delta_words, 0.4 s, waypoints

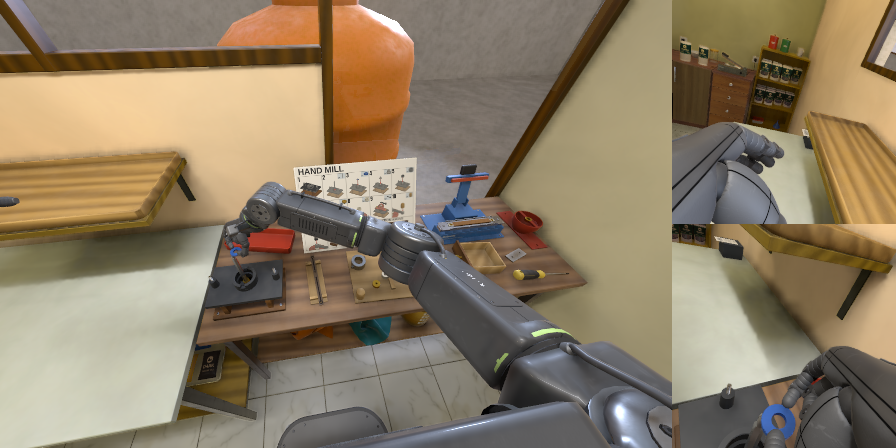R -258 464 350, -21 93 -31, -78 3 62, 12, tips 14 21 91, 14 54 92, 5 37 56, -8 34 51, -18 34 46. L -466 187 198, -36 56 74, 90 0 44, 81, tips 13 10 103, 18 -89 104, 3 -89 105, -11 -90 102, -24 -88 86. Base. Head -9 46. Camera 668, 0 72 70, 100 0 0

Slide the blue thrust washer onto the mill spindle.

R left 7 near 9 tipnear 2 close 3t499502499i500496498m500500500r500500500l499501499 L right 0 tipaway 0 B500500500
